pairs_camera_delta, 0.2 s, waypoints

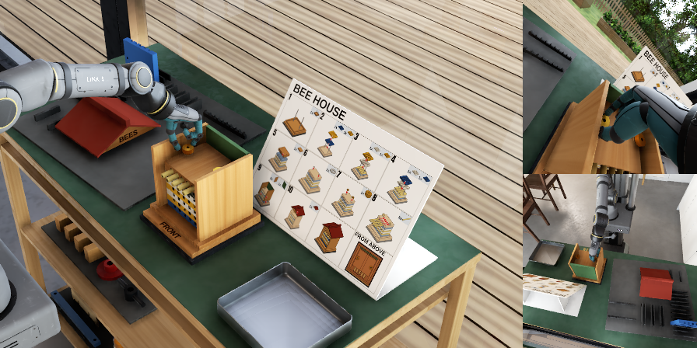R -160 -65 1658, -1 80 61, 92 -23 32, 14, tips 12 20 104, 13 55 104, 5 37 62. Base. Camera 1131, 1 -80 -60

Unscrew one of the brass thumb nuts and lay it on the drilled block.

position x=+1 y=+7 z=+3 rotation rx=-0.7 ry=+23.5 rz=+17.8 grip=+5 thumb thumb_x=+0 thumb_y=-1 thumb_z=+0 index index_x=-1 index_y=+9 index_z=+2 middle middle_x=+0 middle_y=+0 middle_z=+0 | base forward=+0 left=+0 turn_left=+0.0
